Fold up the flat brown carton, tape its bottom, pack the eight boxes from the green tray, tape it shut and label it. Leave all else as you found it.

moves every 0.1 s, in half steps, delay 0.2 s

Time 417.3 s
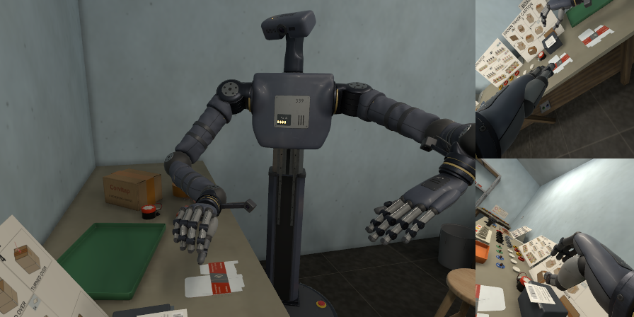C515 R485583392491557419494418443036t515521624i521573625m504572625r488573622l472575609e451573516 L592575395499600501597500526029t556396574i527357597m504347602r482355598l460378585e646536470

hold
hold
L503502498
hold
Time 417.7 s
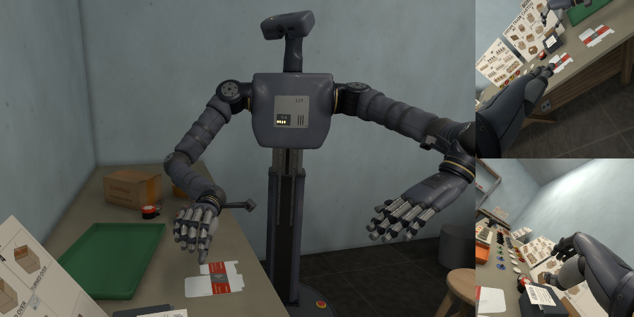C515 R484583393491557418494418443036t515521624i521573625m504572625r488573622l472575609e450573516 L591575395500600500597500526029t556396574i527357597m504347602r482355598l460378585e646536470

hold
R499498503
hold
hold
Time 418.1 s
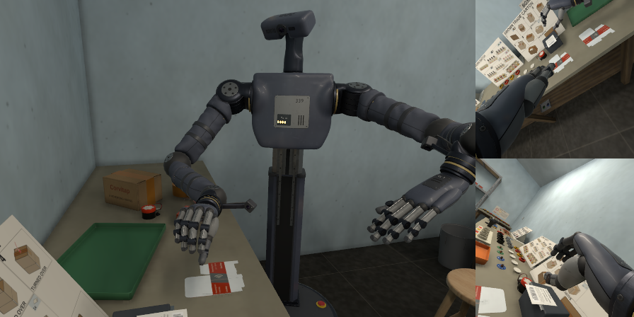C515 R484583393491557418494418443036t515521624i521573625m504572625r488573622l472575609e450573516 L591575395500600500597500526029t556396574i527357597m504347602r482355598l460378585e646536470

R503534498500498500500 B500500500
R506566499
R506578499500498500500
R503574498500498500500e526518501
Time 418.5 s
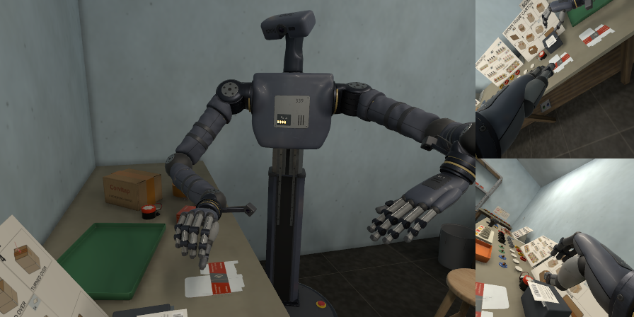C515 R485590392492557418494418443036t515521624i521573625m504572625r488573622l472575609e453576517 L591575395500600500597500526029t556396574i527357597m504347602r482355598l460378585e646536470

R498568492500498500500
R491558484500498500500
R483546480
R479532475
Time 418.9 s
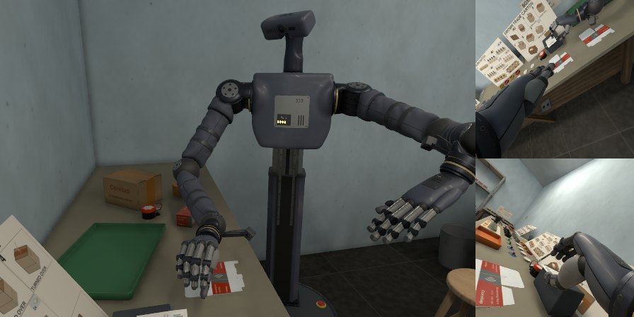C515 R484605390493557418495418443036t515521624i521573625m504572625r488573622l472575609e459579516 L591575395500600500597500526029t556396574i527357597m504347602r482355598l460378585e646536470

R476518475
R477508476
R479502475
R480500477
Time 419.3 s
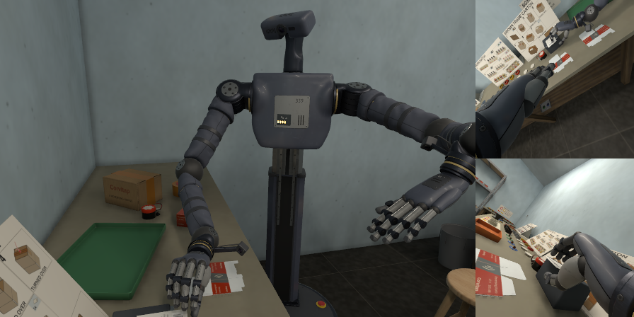C515 R479610385493557418495418443036t515521624i521573625m504572625r488573622l472575609e462576510 L591575395500600500597500526029t556396574i527357597m504347602r482355598l460378585e646536470

R487502486
R495500496
hold
hold
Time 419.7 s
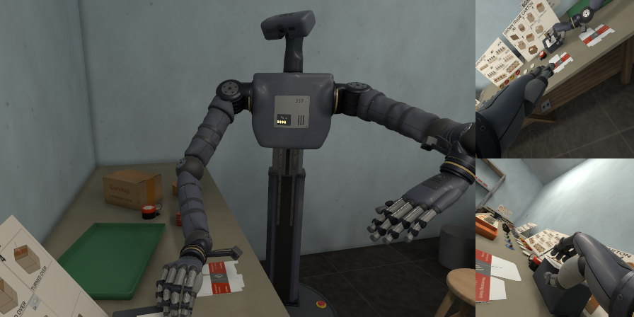C515 R476610382493557418495418443036t515521624i521573625m504572625r488573622l472575609e463574507 L591575395500600500597500526029t556396574i527357597m504347602r482355598l460378585e646536470

hold
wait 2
R499500503
hold
hold
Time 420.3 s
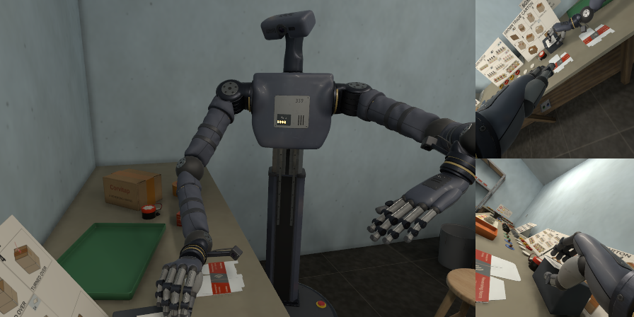C515 R476610382493557418495418443036t515521624i521573625m504572625r488573622l472575609e462574507 L591575395500600500597500526029t556396574i527357597m504347602r482355598l460378585e646536470

hold
Rt500504500i500496500m500496500r500494500l500495500
hold
Rt500504500i500496500m500496500r500494500l500495500
Rt500503500i500496500m500496500r500494500l500495500
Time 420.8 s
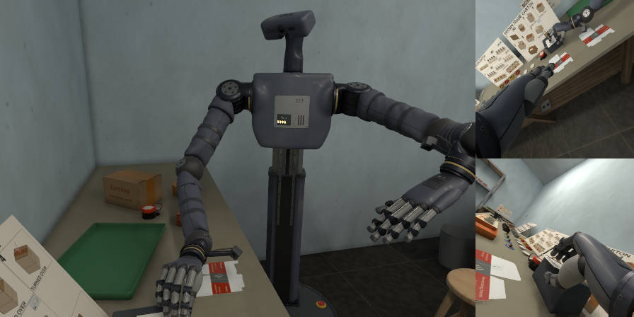C515 R476610382493557418495418443030t515524624i521570625m504569625r488568622l472571609e462574507 L591575395500600500597500526029t556396574i527357597m504347602r482355598l460378585e646536470

Rt499503500m500496500r500494500l500495500
Rt499503500i500496500m500496500r500494500l500495500
Rt500503500i500496500m500496500r500494500l500495500
Rt500504500i500496500m500496500r500494500l500495500
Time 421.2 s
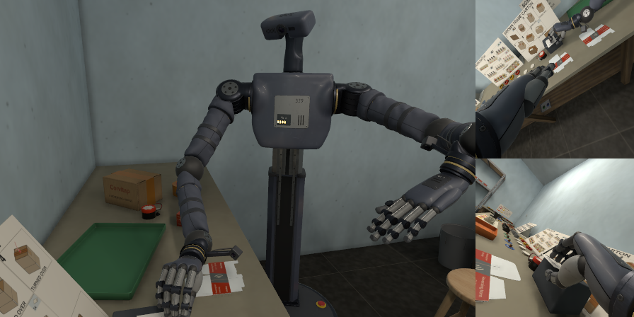C515 R476610382493557418495418443022t515528624i521565625m504564625r488561622l472565609e462574507 L591575395500600500597500526029t556396574i527357597m504347602r482355598l460378585e646536470

Rt500504500i500496500m500495500r500494500l500495500
Rt500504500i500496500m500495500r500494499l500494500
Rt500504500i500496500m500495500r500499499l500494500
Rt500504500i500496500m500495500l501495500
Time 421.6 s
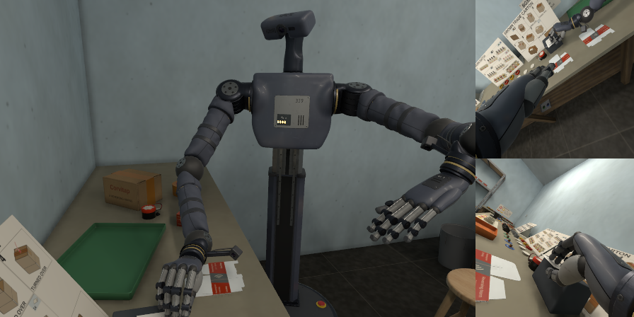C515 R476610382493557418495418443012t515532624i521560625m504559625r487555622l472558609e462574507 L591575395500600500597500526029t556396574i527357597m504347602r482355598l460378585e646536470

Rt500504500i500496500m500499500
Rt500504500i500496500m500500499
Rt500504500i500495500
Rt500504500i499500500
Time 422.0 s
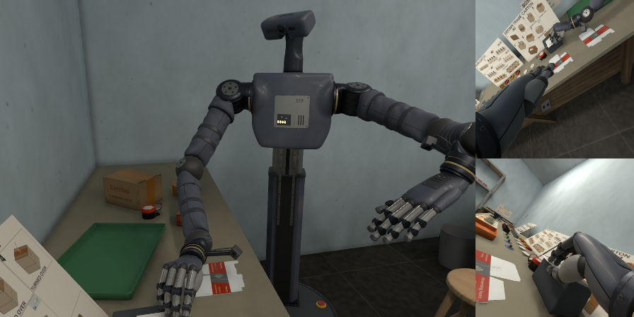C515 R476610382493557418495418443005t515537624i521556625m504557626r488555621l473553609e462574507 L591575395500600500597500526029t556396574i527357597m504347602r482355598l460378585e646536470

Rt500504500i500501499
Rt500502500i500498499m500501500l500499500
Rt500504498i500493498m500499499
Rt501509497i499490498m500497499r500498499
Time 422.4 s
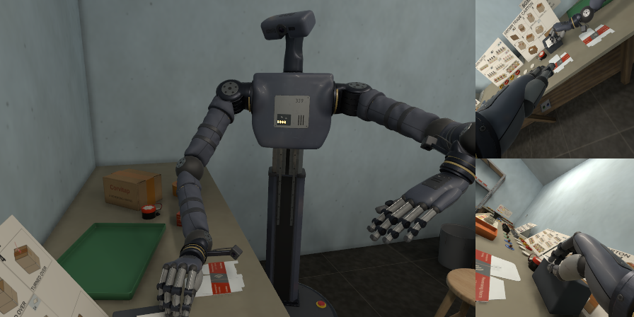C515 R476610382493557418495418443002t515540624i521556625m504558625r487556622l473553609e462574508 L591575395500600500597500526029t556396574i527357597m504347602r482355598l460378585e646536470

Rt501512496i499490497m500496499
Rt501511496r501497499
Rt501511496l500499500
hold
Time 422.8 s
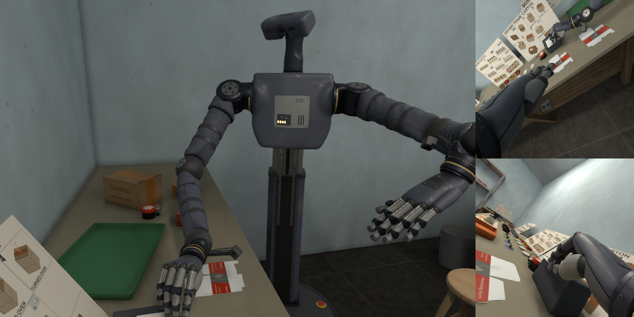C515 R476610382493557418495418443000t515542624i521553626m504557625r487556622l473552609e462574507 L591575395500600500597500526029t556396574i527357597m504347602r482355598l460378585e646536470

hold
R505496501
R513490502
R518480503i499491497m500496499r500496498
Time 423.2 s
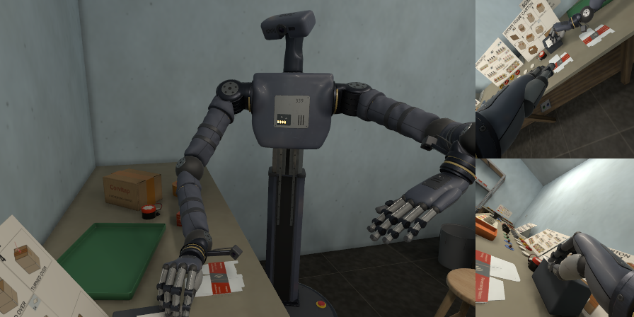C515 R476609382493557418496418443000t515542624i521553626m504556625r488556622l473551609e462574508 L591575395500600500597500526029t556396574i527357597m504347602r482355598l460378585e646536470

R522470506
R516458507
R515452505t501512496m501499500r500499500
R516440504
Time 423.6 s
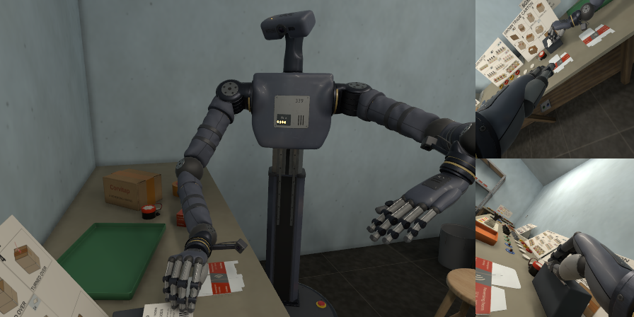C515 R480603383493557418495418443000t515542624i520553626m504554624r488554621l473551609e461576510 L592575395500600500597500526029t556396574i527357597m504347602r482355598l460378585e646536470

R522430506499498498500e479490503
R538430513497488499500
R552436521495478499500
R562442526494474497500
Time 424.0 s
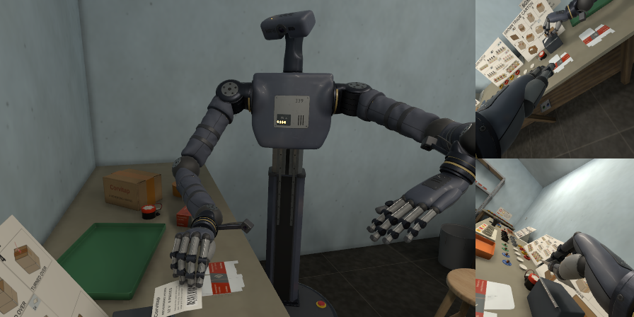C515 R486589385496557418497418443000t515543624i520553626m505555625r488554621l473551609e457574512 L591575395500600500597500526029t556396574i527357597m504347602r482355598l460378585e646536470

R565444527494472497500
R565444527492470498500
R565446527492470498500
R563446528494470497500e485486497
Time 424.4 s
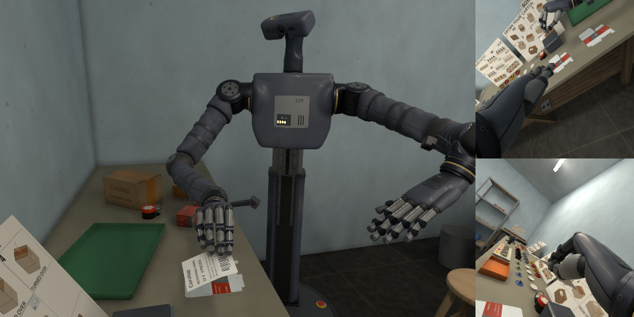C515 R501576391515552416507415448000t515543624i520553626m505555625r488554621l473551609e452572513 L591575395500600500597500526029t556396574i527357597m504347602r482355598l460378585e646536470

R559448526494472497500e489486493
R537468516496482498500e495492496
hold
hold
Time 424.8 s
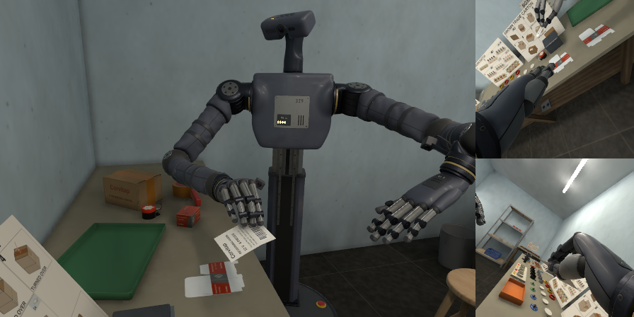C515 R513566396531548418515413454000t515543624i520553626m505555625r488554621l473551609e450569512 L591575395500600500597500526029t556396574i527357597m504347602r482355598l460378585e646536470

hold
hold
Rt501511495m500498498 B500500496
B500500490
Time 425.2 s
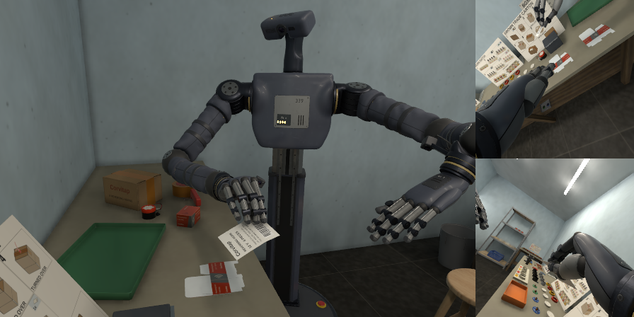C515 R513566396532548418515412454000t515543624i520553626m505555625r488554621l473551609e450570513 L591575395500600500597500526029t556396574i527357597m504347602r482355598l460378585e646536470

B500500483
B500500476
R497500502 L496500500 B500500469
B500500462
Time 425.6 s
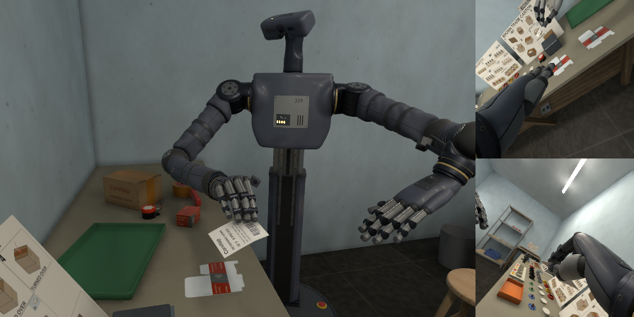C515 R505566398528548417513412453000t515542623i520553626m505554624r488554621l473551609e448570518 L583575393500600500598500521029t556396574i527357597m504347602r482355598l460378585e641536465

B500500456
R498498501 B500500451
L498498501 B500500445
R498500501 B500500440
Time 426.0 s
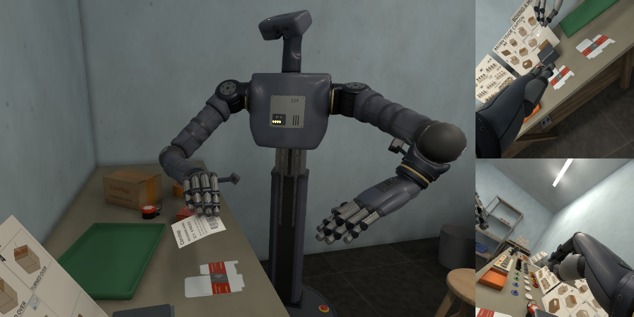C515 R483566406517548414506413452000t515542623i520553626m505554624r488554621l473551609e442570532 L560575391500600500600500508029t556396574i527357597m504347602r482355598l460378585e627536455

B500500435
L498500501 B500500431
B500500428
B500500425
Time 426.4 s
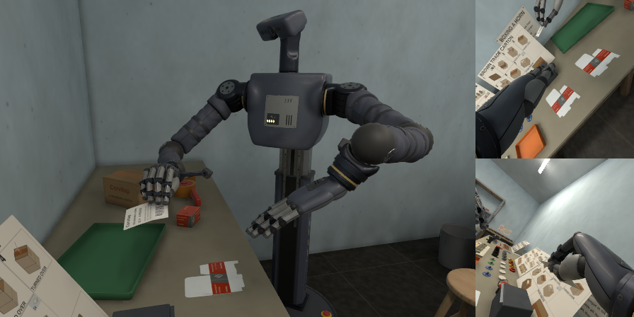C515 R453566423499548412497412452000t515542623i520553626m505554624r488554621l473551609e438570555 L526575394500600500599500488029t556396574i527357597m504347602r482355598l460378585e604536443

B500500422
R499498503 B500500419
Rt502511496m499499500 L498498501 B500500418
R499500503498502501500 B500500417
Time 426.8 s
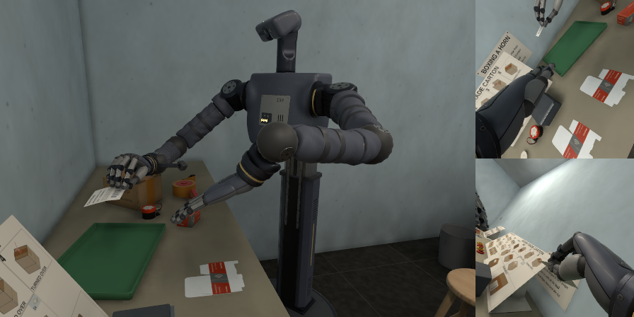C515 R426566447481548414487413453000t515542623i520553626m505554624r488554621l473551609e438570576 L491575403500600500595500468029t556396574i527357597m504347602r482355598l460378585e582536436

R500500500 B500500417
R502500499500500500500 B500500417
B500500418
B500500420
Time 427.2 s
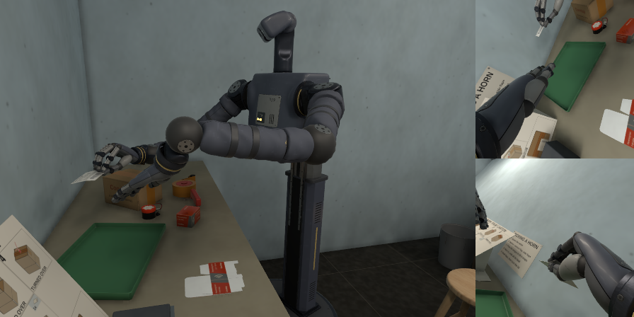C515 R398566489457548423474412460000t515542624i520553626m503555624r488554621l473551609e448570612 L447575428500600500582500442029t556396574i527357597m504347602r482355598l460378585e539536434

B500500422
B500500424
B501500428
B501500432
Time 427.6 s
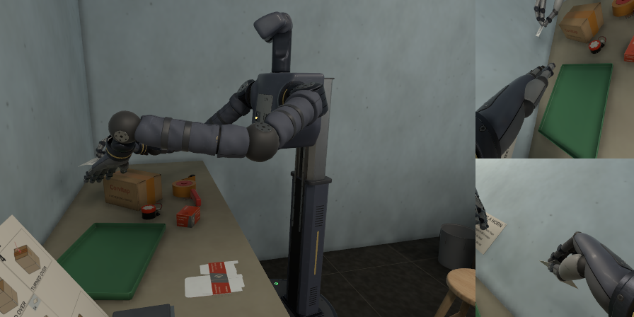C515 R384566529440548436465412467000t515542624i520553626m503555624r488554621l473551609e462570636 L417575458500600500565500424029t556396574i527357597m504347602r482355598l460378585e508536442

L502500499 B500500436
B499500441
R502498499 B500500446
B500500452
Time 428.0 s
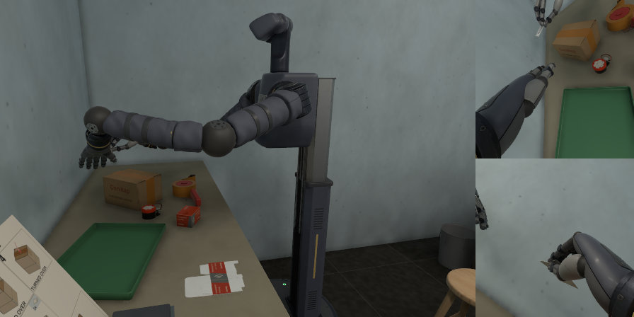C515 R380566563429548449459412474000t515542624i520553626m503555624r488554621l473551609e478570653 L399575487500600500549500413029t556396574i527357597m504347602r482355598l460378585e485536453

L501500497 B500500458
R501500497 B500500464
L501500497 B500500470
B500500477
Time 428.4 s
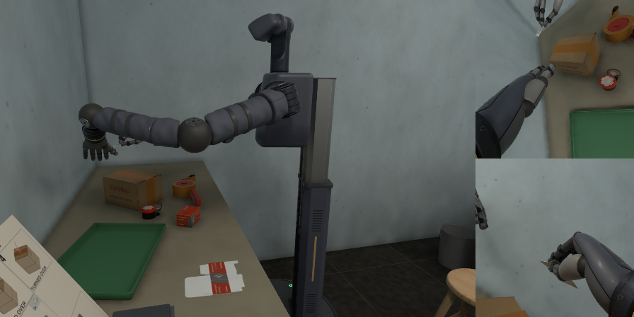C515 R381566584423548458457412480000t515542624i520553626m503555624r488554621l473551609e487570661 L391575507500600500538500408029t556396574i527357597m504347602r482355598l460378585e473536461

Rt501510496i500491496 L502500499 B500500484
R500500496 L501500497 B500500491
hold
L501500497
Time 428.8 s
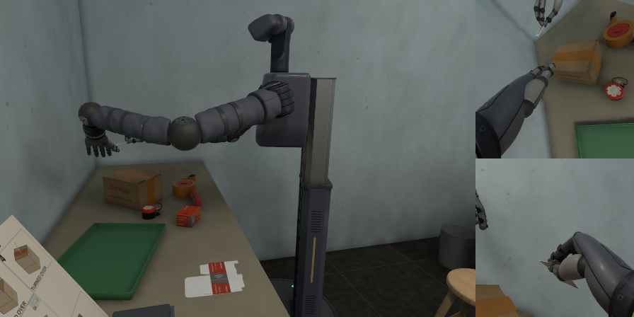C515 R383566595420548463455412483000t515542623i521552625m503555624r488554621l473551609e495570666 L387575517500600500532500405029t556396574i527357597m504347602r482355598l460378585e465536468

R500500500
hold
hold
R526486457499482505500 L498512517500504500500
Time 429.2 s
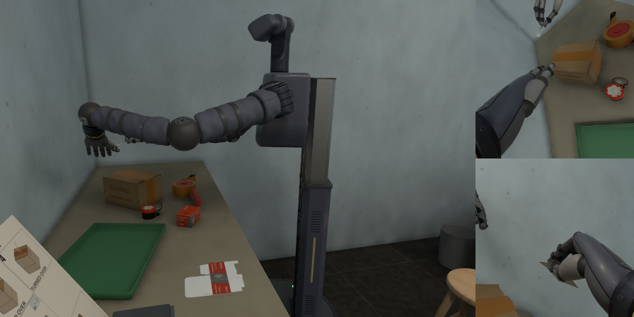C515 R383566595420548463455412482000t515542623i521552625m503555624r488554621l473551609e495570666 L387575517500600500532500405029t556396574i527357597m504347602r482355598l460378585e465536468

R550476411496464509500 L494524534500506500500
R558488394495458512500 L493530539500508500500
R555512400495460512500 L492530537500508500500
R542548425495468507500 L493530536500508500500
